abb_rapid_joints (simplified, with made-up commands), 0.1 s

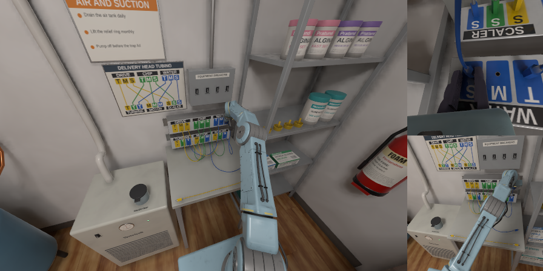R joints 27 63 26 42 -41 54 -25, 821 -258 211, 53 -14 -84, 0 99 -17, 22. Torso joints 532. Camera 24 160 735, 77 -23 -59, -29 -96 0
MoveAbsJ [27.3,62.7,25.7,41.7,-40.9,53.7,-25.3], v10, fine, tool0;
g_MoveTo 22.5;
Set_torso [532.3];

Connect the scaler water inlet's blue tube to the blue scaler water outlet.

MoveAbsJ [28.3,57.9,25.0,48.8,-40.5,51.5,-21.7], v300, fine, tool0;
